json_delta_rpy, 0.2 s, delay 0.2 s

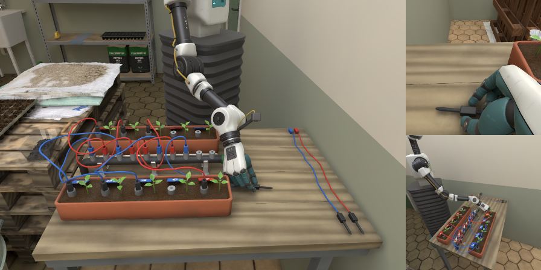R 595 -391 15, 50 27 -82, 47 -88 -1, 9, tips 15 30 124, 15 64 126, 7 44 74, -10 41 66, -21 39 59. Base. Camera 922 -945 586, -60 60 -53, 70 71 1

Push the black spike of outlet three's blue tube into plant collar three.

{"arm": {"grip": 0.00, "thumb": {"thumb_x": 0.0, "thumb_y": 4.0, "thumb_z": -0.8}, "index": {"index_x": 0.2, "index_y": -5.4, "index_z": -1.1}}}
